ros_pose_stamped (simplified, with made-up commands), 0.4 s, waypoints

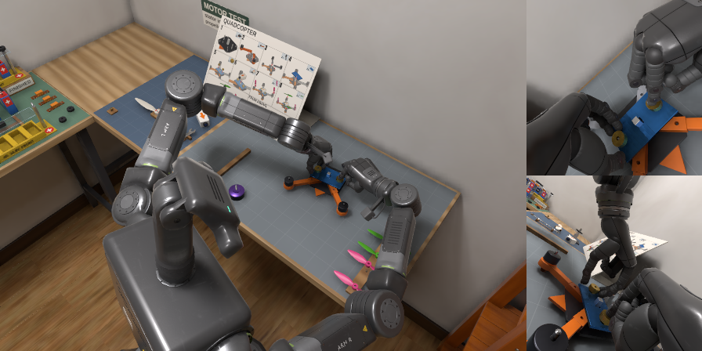R 608 129 46, 0 61 -79, -1 79 61, 0, tips 21 44 80, 17 50 125, 6 43 74, -10 40 66, -22 39 60. L 576 206 41, -1 0 -100, -99 -17 1, 26, tips 10 -26 124, 24 -67 125, 6 -67 125, -10 -40 66, -22 -39 60. Base. Camera -11 -362 935, 37 54 -76, 82 -57 0
right_pose: {position: {x: 0.6082, y: 0.1286, z: 0.0460}, orientation: {x: -0.003, y: 0.947, z: 0.321, w: 0.002}}
right_gripper: {position: 0.0000}
right_thumb: {thumb_x: 0.0207, thumb_y: 0.0445, thumb_z: 0.0801}
right_index: {index_x: 0.0167, index_y: 0.0505, index_z: 0.1252}
right_middle: {middle_x: 0.0061, middle_y: 0.0435, middle_z: 0.0740}
right_ring: {ring_x: -0.0098, ring_y: 0.0401, ring_z: 0.0661}
right_little: {little_x: -0.0223, little_y: 0.0389, little_z: 0.0596}
left_pose: {position: {x: 0.5764, y: 0.2055, z: 0.0411}, orientation: {x: 0.763, y: -0.646, z: -0.001, w: 0.003}}
left_gripper: {position: 0.0261}
left_thumb: {thumb_x: 0.0096, thumb_y: -0.0256, thumb_z: 0.1239}
left_index: {index_x: 0.0236, index_y: -0.0668, index_z: 0.1248}
left_middle: {middle_x: 0.0065, middle_y: -0.0667, middle_z: 0.1248}
left_ring: {ring_x: -0.0099, ring_y: -0.0403, ring_z: 0.0661}
left_little: {little_x: -0.0215, little_y: -0.0392, little_z: 0.0595}
base: {forward: 0.0000, left: 0.0000, turn_left: 0.000}

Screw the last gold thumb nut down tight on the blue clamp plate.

right_pose: {position: {x: 0.6077, y: 0.1295, z: 0.0307}, orientation: {x: -0.003, y: 0.950, z: 0.312, w: -0.001}}
right_thumb: {thumb_x: 0.0206, thumb_y: 0.0446, thumb_z: 0.0802}
right_index: {index_x: 0.0168, index_y: 0.0501, index_z: 0.1241}
right_middle: {middle_x: 0.0057, middle_y: 0.0439, middle_z: 0.0740}
right_ring: {ring_x: -0.0098, ring_y: 0.0400, ring_z: 0.0665}
right_little: {little_x: -0.0221, little_y: 0.0383, little_z: 0.0599}
left_pose: {position: {x: 0.5778, y: 0.2027, z: 0.0403}, orientation: {x: 0.966, y: -0.257, z: 0.001, w: 0.001}}
left_gripper: {position: 0.0224}
left_thumb: {thumb_x: 0.0149, thumb_y: -0.0261, thumb_z: 0.1247}
left_index: {index_x: 0.0233, index_y: -0.0631, index_z: 0.1251}
left_middle: {middle_x: 0.0065, middle_y: -0.0614, middle_z: 0.1248}
left_ring: {ring_x: -0.0099, ring_y: -0.0403, ring_z: 0.0667}
left_little: {little_x: -0.0216, little_y: -0.0392, little_z: 0.0600}
base: {forward: 0.0000, left: -0.0001, turn_left: -0.001}
